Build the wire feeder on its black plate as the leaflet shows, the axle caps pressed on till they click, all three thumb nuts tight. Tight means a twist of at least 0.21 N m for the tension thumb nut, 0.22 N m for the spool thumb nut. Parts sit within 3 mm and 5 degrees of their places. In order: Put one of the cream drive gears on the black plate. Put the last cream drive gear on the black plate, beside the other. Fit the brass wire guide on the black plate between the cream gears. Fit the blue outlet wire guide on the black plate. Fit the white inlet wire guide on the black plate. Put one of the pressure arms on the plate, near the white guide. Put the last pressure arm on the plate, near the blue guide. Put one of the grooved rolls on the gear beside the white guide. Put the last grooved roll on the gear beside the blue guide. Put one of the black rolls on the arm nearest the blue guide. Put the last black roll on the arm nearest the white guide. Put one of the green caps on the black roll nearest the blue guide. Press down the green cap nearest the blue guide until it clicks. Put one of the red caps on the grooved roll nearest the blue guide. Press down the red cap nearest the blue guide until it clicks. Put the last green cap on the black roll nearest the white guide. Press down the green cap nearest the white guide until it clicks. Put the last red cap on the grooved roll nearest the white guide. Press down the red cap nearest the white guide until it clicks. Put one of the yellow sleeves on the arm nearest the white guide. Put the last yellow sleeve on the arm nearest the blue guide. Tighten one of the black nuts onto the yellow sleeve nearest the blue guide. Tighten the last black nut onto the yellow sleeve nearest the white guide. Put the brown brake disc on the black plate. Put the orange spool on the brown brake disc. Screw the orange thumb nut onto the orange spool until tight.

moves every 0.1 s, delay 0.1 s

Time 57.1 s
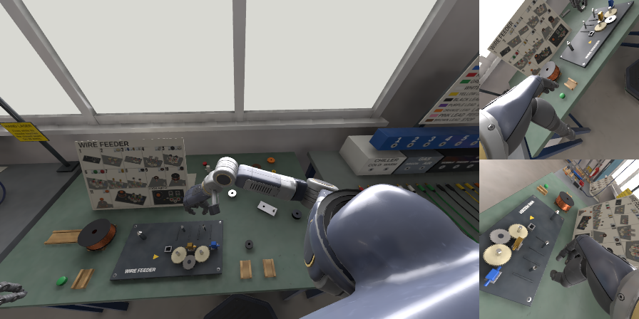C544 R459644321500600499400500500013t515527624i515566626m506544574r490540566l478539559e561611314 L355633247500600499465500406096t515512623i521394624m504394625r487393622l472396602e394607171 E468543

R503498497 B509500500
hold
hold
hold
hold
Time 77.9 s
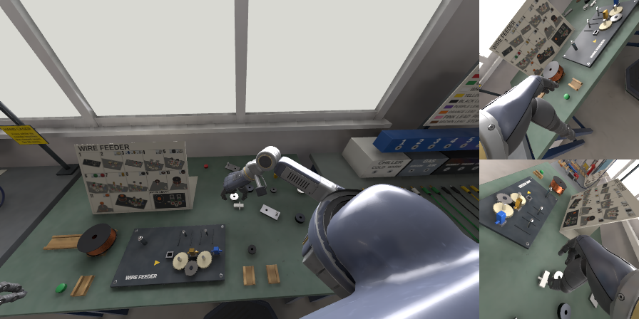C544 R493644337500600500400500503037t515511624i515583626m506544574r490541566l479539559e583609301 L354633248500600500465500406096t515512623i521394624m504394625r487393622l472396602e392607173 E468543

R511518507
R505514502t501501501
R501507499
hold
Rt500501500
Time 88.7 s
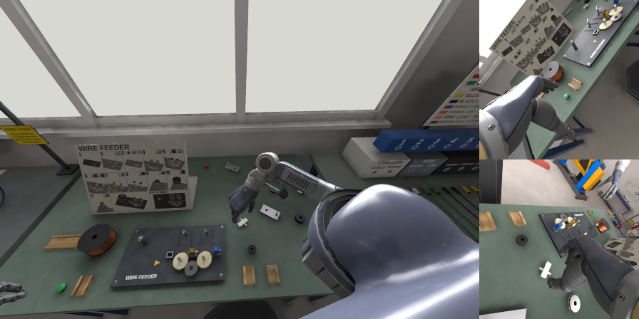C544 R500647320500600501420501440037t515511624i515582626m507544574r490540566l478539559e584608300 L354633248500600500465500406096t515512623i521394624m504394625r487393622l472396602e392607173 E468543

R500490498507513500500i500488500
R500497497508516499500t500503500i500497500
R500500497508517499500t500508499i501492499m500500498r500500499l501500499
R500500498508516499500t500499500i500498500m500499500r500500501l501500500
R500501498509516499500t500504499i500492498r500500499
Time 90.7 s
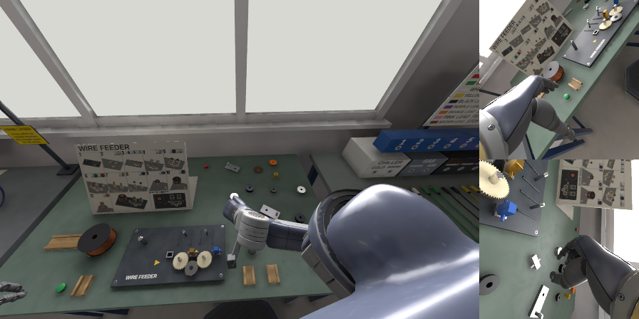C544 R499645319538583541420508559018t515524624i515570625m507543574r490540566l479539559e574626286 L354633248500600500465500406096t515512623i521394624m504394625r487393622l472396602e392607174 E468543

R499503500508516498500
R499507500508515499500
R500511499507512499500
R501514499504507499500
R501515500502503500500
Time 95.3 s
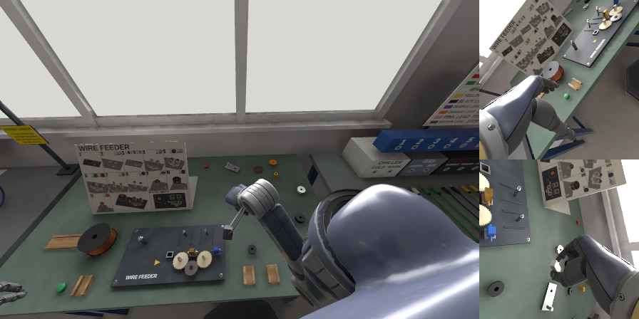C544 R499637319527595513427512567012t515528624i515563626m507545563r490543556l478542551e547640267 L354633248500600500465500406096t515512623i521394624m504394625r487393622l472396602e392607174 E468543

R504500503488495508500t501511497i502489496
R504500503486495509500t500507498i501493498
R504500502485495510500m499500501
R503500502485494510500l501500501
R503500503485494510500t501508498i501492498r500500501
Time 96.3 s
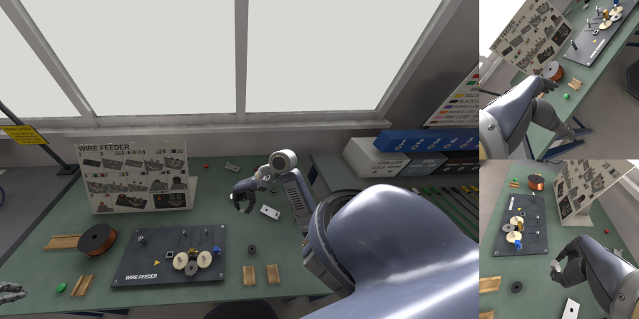C544 R500637321496593464410512542012t515527624i515563626m506545563r490543557l479541552e558635281 L354633248500600500465500406096t515512623i521394624m504394625r487393622l472396602e392607174 E468543

R502501502485494509500e519487511
R502502502485494510500e519487511
R502503502485495510500e517488511
R502506502486495509500
R502518501488495508500e498500503
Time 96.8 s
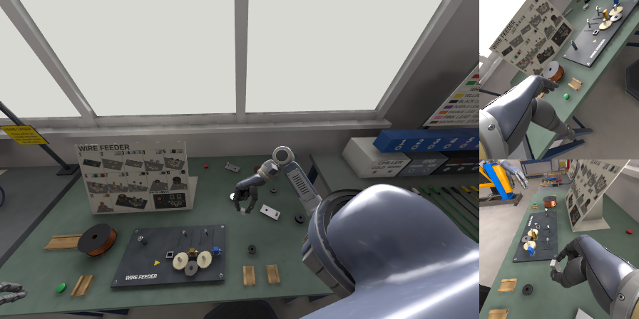C544 R500638321485575435404505528012t515527624i515563626m506545564r490543557l479541552e569628287 L354633248500600500465500406096t515512623i521394624m504394625r487393622l472396602e392607174 E468543

R501530501490496507500t501508499i501492498e495503499
R501534500494498504500
R501533499t501510498i501491497m500500499r500500499
R501526499t501511497i502489497
R501518499t501513496i502487496l500500499
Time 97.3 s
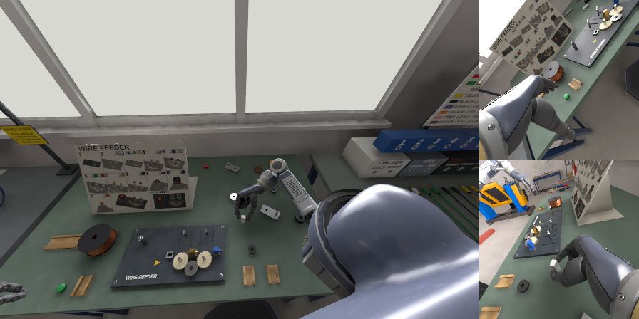C544 R500654321483564425403500523012t515528625i515563625m506545564r490543557l479541552e566630286 L354633248500600500465500406096t515512623i521394624m504394625r487393622l472396602e392607173 E468543

R501509499t501511497i502489497
Rt501507498i501493498
hold
Rm500500501l500500501
R501500500r500500501
R500502500
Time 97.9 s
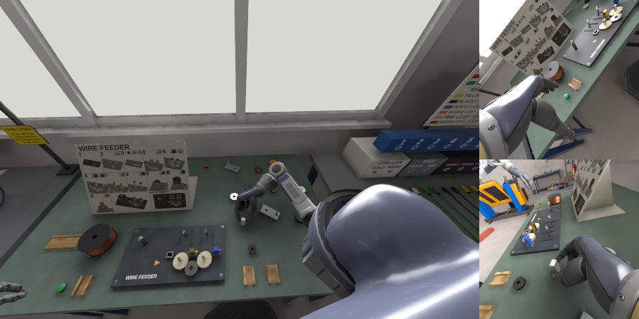C544 R501657321483565426403500523012t515528624i516563626m506545564r490543556l478541551e565631285 L354633248500600500465500406096t515512623i521394624m504394625r487393622l472396602e392607174 E468543

R500504500
R501505500500499500500
R501505499
Rt500508498i501492497
R501499499t499510498i500491497r500500499
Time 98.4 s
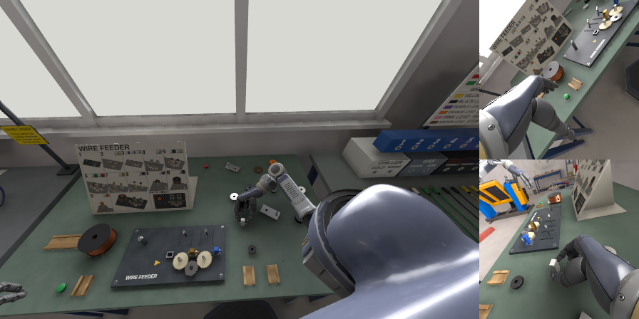C544 R500659321483565426402500522012t516528624i516563626m506545564r490543557l478541552e565631286 L354633248500600500465500406096t515512623i521394624m504394625r487393622l472396602e392607174 E468543

R501499499500500500500m500500499
Rl500500499
hold
hold
hold
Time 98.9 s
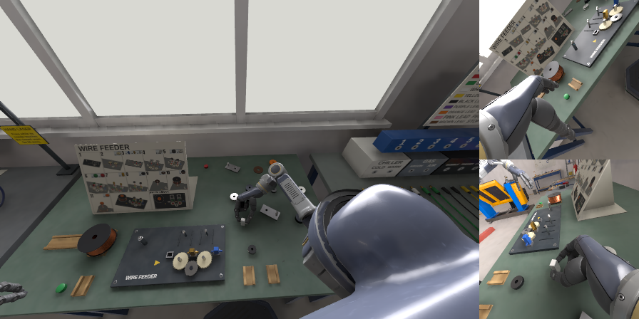C544 R500658321483565426402500522012t515528625i515563625m506545563r490543556l478541551e565631286 L354633248500600500465500406096t515512623i521394624m504394625r487393622l472396602e392607174 E468543

Rt500509498
Rt500505499i501496499m500499503r500499502l501499503
Rt500499500i500503500m500499504r500499504
Rt500496500i500506500m500499509r500498505l501498507
Ri499507500m500500505l500499504
Rt499495500m500500503
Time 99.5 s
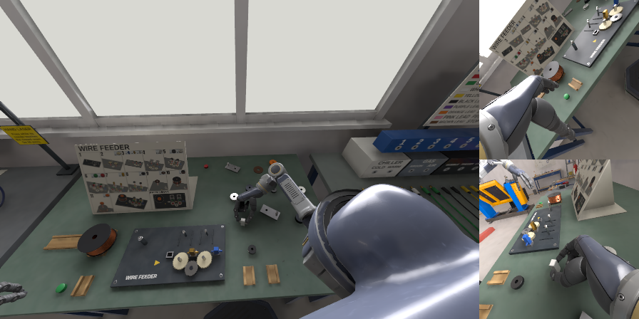C544 R500659321483565426402500522015t516526625i515567625m506543570r490541561l479539556e565631286 L354633248500600500465500406096t515512623i521394624m504394625r487393622l472396602e392607174 E468543

Rt500498500i500501500m500500502r500500502l500500502
hold
R502497502t500501500m500500502r500500502
R503490509m500500502r500500502l501500501
R503483512
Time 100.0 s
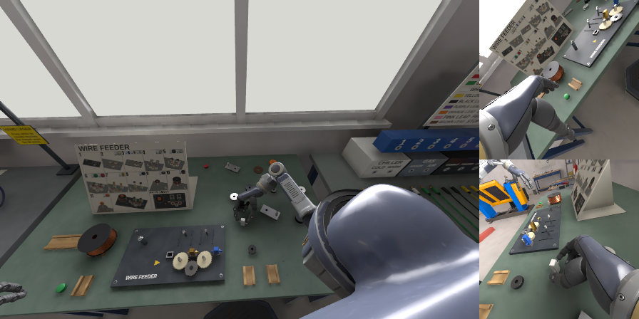C544 R501658322483565426402500522019t515523625i515570625m506543573r490541564l478539559e565631286 L354633248500600500465500406096t515512623i521394624m504394625r487393622l472396602e392607174 E468543

R503477509r500500502
R502476505
R501480501
R501487499
hold
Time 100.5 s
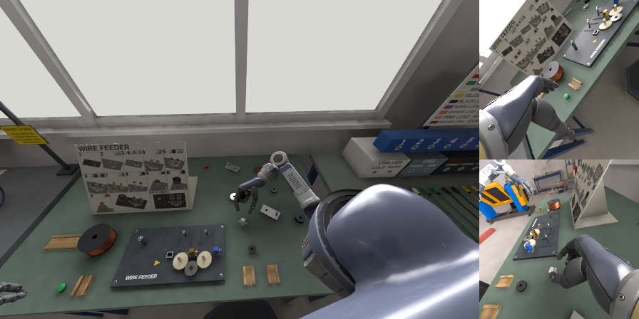C544 R501647326483565426402500522018t515524625i515570625m506543574r490541566l479539559e567627291 L354633248500600500465500406096t515512623i521394624m504394625r487393622l472396602e392607173 E468543

hold
hold
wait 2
Li499500500m500504500
Li498500500m500524497r500516501l500505502
Li496500500m501551480r500543492l502529507
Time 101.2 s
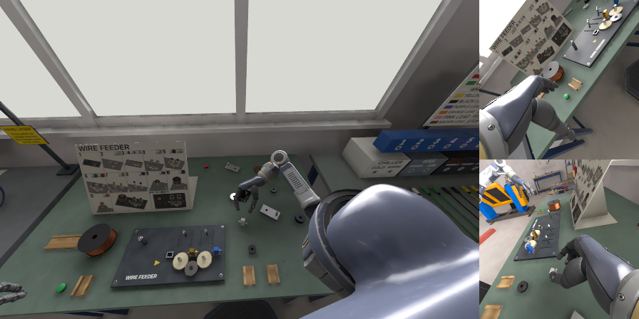C544 R501646326483565426402500522018t515524625i515570625m506543574r490541566l479539559e567627291 L354633248500600500465500406096t515512623i521394624m504397625r487394622l472396602e392607173 E468543

Li495500500m502555456r502562465l506558491
Lm502534457r503548448l507558463
Lm501512473l505533455
Ll501507467
Lm500501495l500500489
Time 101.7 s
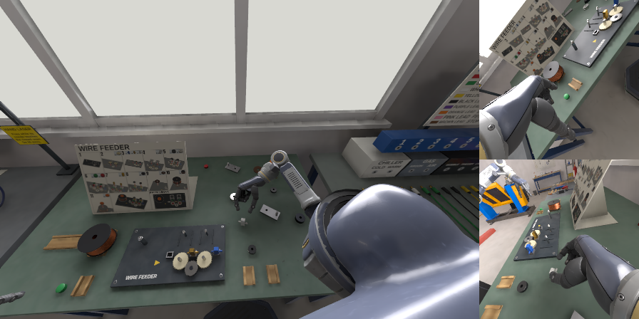C544 R501646326483565426402500522018t515524625i515570625m506543574r490541566l479539559e567627291 L354633248500600500465500406071t515512623i515396624m506456579r490460572l479462568e392607173 E468543

R501499500 L502499500t500498501i500502501r500499495l500500495
R506497504504500500500 L511500504500503500500t500490501i500511501
R513495510508499499500 L524501511500507500500t500488501i500512501
R521492515512499498500e513489507 L536502517500510500500t500487501i500512500
R526490519515498498500 L544503521500512500500i500510500
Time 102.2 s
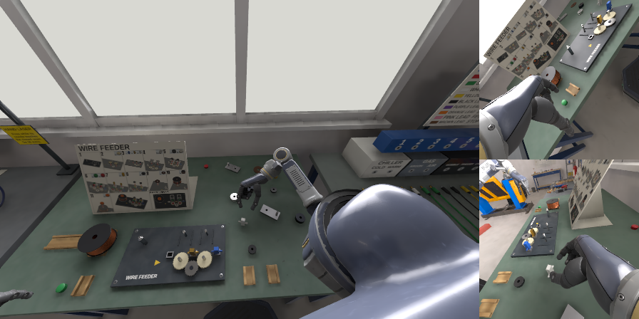C544 R505645329485571431402499521018t515524625i515570625m506543574r490541566l479539559e569626292 L362634251500600500458500409056t515503624i515408626m506456575r490460566l478461560e393609174 E468543

R528490521516498497500 L548503523500513500500t500496499i500511500e501508509
R527490521516498497500 L549503524500514500500t500497498i500511500e499506510
R527489521517498497500 L548503523501514500500t500492499i500511499e498506514
R527490521517499497500 L547502523501513499500t500490500i500512500e497506517
R527490521517498497500 L548502523500513499500t500489500i500505500e495505520
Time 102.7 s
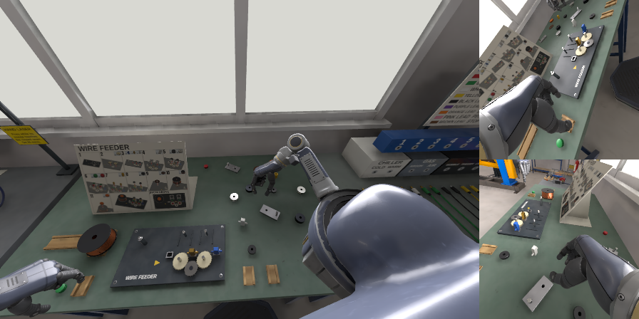C544 R519640341491588454402499518018t515524625i515570625m506543574r490541566l479539559e576619295 L385635263499600500438499421039t515493624i515423625m506456575r490460566l478461560e394613179 E468543

R528490521517498497500 L548503523500514500500t500489500i500504500e493504523
R528491521516498498500 L548503523500513500500t500490500i500502500e492503525
R527491520516498498500 L548503523501513499500t500500499i500504500e492502528
R524491518515499497500 L547503523501514499500t500492498i501513497m500500498r500500498l501499498
R520492515513499497500 L547503523500513500500t500496500i500501500m500500499r499500500l501500500
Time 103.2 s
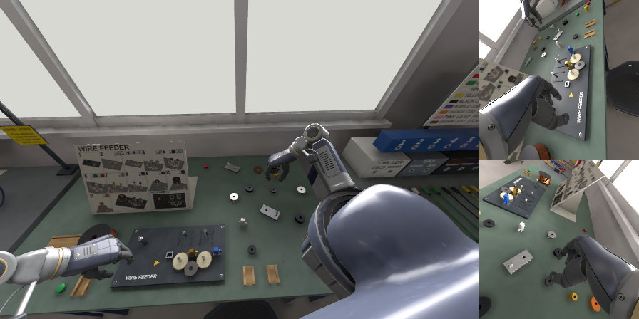C544 R534636354496599483401499514018t515524625i515570625m506543574r490541566l479539559e582614294 L412637276500600500420500440021t515479624i516431626m506456574r490460566l478461560e390615193 E468543

R515494511510499498500 L547503522500513500500t500491499i500507498m500500499r500500499l500500499
R511496508507499499500 L547503522501514499500t500502501i499494501m500500501r500500501l500500501
R506498503 L547503523501514499500t499501501e499495544
R502499500501500500500 L547503523501513500500i499494501e501493547
L547503522501513500500e506493548
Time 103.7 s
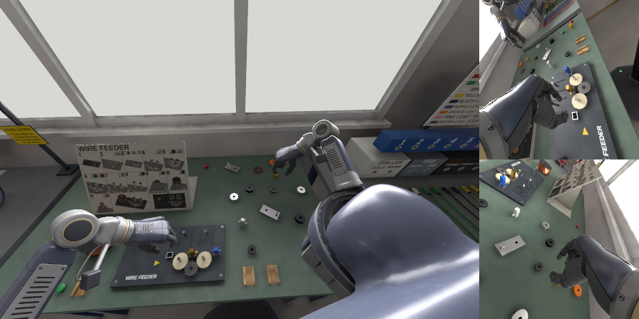C544 R542633361500600500401500512018t515524625i515570625m506543574r490541566l479539559e584613293 L441639290500600499406500466016t515476624i515433625m506456574r490460566l479461559e387614216 E468543

L547502523501513500500e511493549
L547502523501513499500e515491549
L547503523501513499500
L546503523501513500500
L546502523501513500500
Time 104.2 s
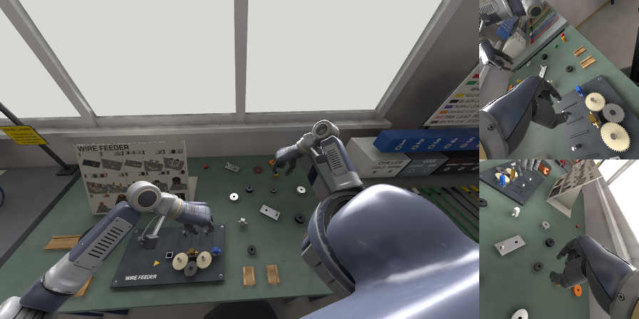C544 R542633361500600500401500513018t515524625i515570625m506543574r490541566l479539559e584613293 L468641303500600499400499491016t515475625i515432625m506456574r490460566l479461559e394609243 E468543

L547502522501514499500
L547502522501514499500e537485540
L542503521501512499500e538484535
L536504518501510499500e537487527
R499499498 L526506513501507500500
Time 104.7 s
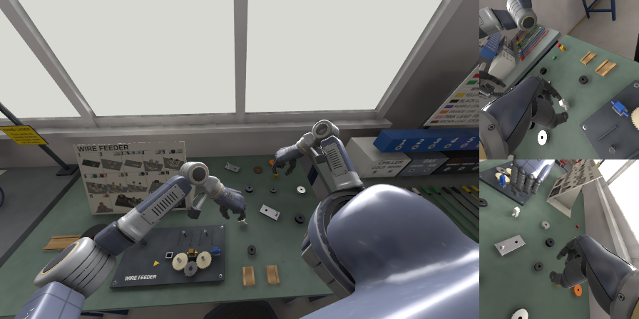C544 R542633360500600500401500513018t515524625i515570625m506543574r490541566l479539559e584613293 L493643316500600499401500516016t515475625i515432625m506456574r490460566l479461560e414602266 E468543

L516507507501504500500
L507504503501502499500
L501501500
hold
hold
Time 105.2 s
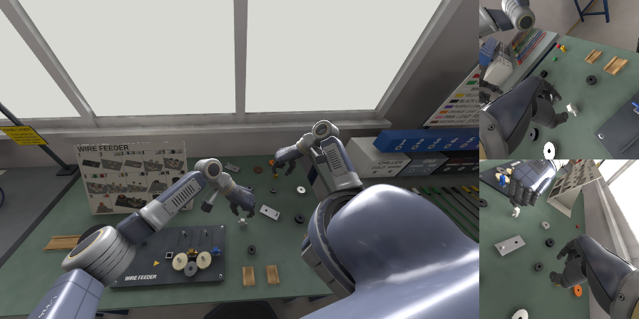C544 R542633360500600500401500513018t515524625i515570625m506543574r490541566l479539559e584613293 L500646319500600500402500522016t515475625i515432625m506456574r490460566l479461560e424600271 E468543

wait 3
R499499498
L499500498
hold
hold
L500510498500501500500
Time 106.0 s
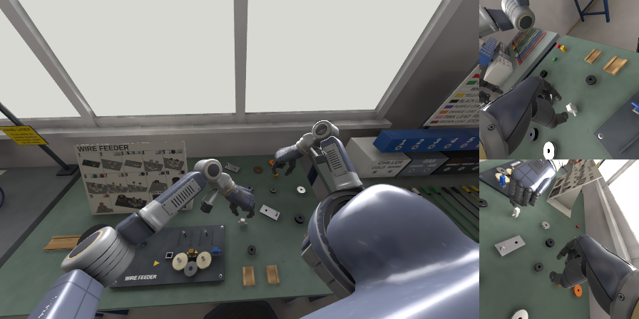C544 R542633360500600500401500513018t515524625i515570625m506543574r490541566l479539559e584613293 L499646319500600500402500522016t515475625i515432625m506456574r490460566l479461560e423600271 E468543

L500520498
L500521498
L500516498t500494499i500503500
L500510499500501500500t500493499i500504500
L500504499t500494500i500504500
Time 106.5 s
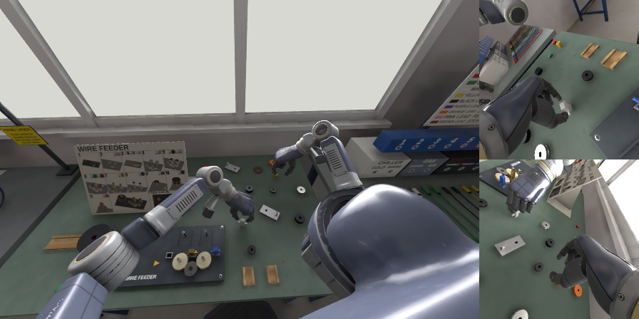C544 R542633360500600500401500513018t515524625i515570625m506543574r490541566l479539559e584613293 L500655319500600500403500523015t515474625i515432625m506456574r490460566l479461560e425603270 E468543

Lt500497500i500504500
L500500498t500497500i500504500
Lt500496500i500504500
Li500504500
Lt501500500i500501500
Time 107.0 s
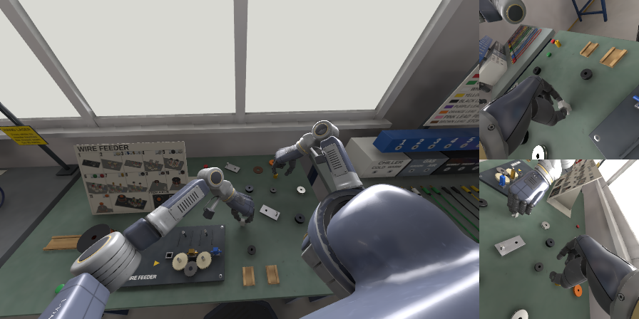C544 R542633360500600500401500513018t515524625i515570625m506543574r490541566l479539559e584613293 L500656319500600500403500524006t515468624i515438625m506456574r490460566l479461560e426604270 E468543

Lt501495498i501506498m500500499r500500499l500500499
L499497499t501489496i502512496m500500497r500500497l500500497
L499487499t501485495i502514495l501500497
L499474498m500500497r500500497e494489505
L494464496500499500500t501485495i502514495m500500497r500500497l501499498e488485505
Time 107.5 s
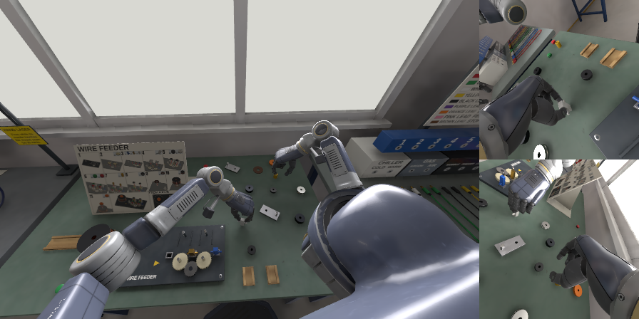C544 R542633360500600500401500513018t515524625i515570625m506543574r490541566l479539559e584613293 L500655319500600499403500524003t515466624i516440625m506456572r490460564l478461558e425603270 E468543

L487459493500498500500m500500497l501500498
L475466487500497500500m500500497r500500497l500500498
L464479482500496501500m500500497r500500497l500500498
L457491479500495500500
L455498478500494500500t502486495m500500497r500499497l500499498e465509471
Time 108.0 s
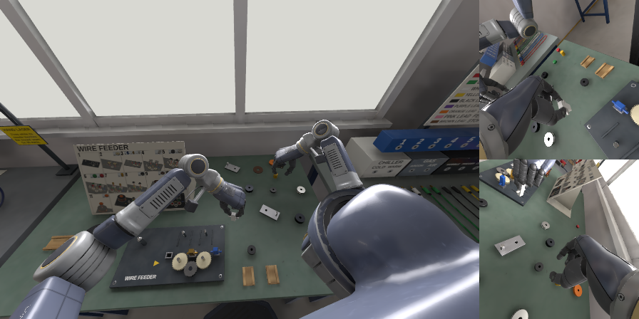C544 R542633360500600500401500513018t515524625i515570625m506543574r490541566l479539559e584613293 L489636314500600500402500519003t515466624i516440625m506456567r490460560l479460554e413599267 E468543

L456501478499494500500e467508469
L456501478499495500500m500500497l500499498e471508468
L456501478500495501500
L456500479500495501500t502486496m500499498r499499499l500499499
L456500479499495500500
